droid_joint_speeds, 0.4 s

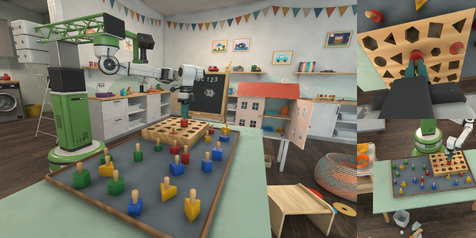R joints -54 83 88 92 -83 -93 -38, 819 54 861, 0 0 -100, 0 -100 0, 12. Torso joints 319. Base. Camera 1152 -730 1050, -41 88 -24, 90 43 3

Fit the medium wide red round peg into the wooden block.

[0.00, -0.04, 0.02, -0.01, 0.04, 0.02, 0.01, 1.00, 0.000, 0.000, 0.000, 0.000]
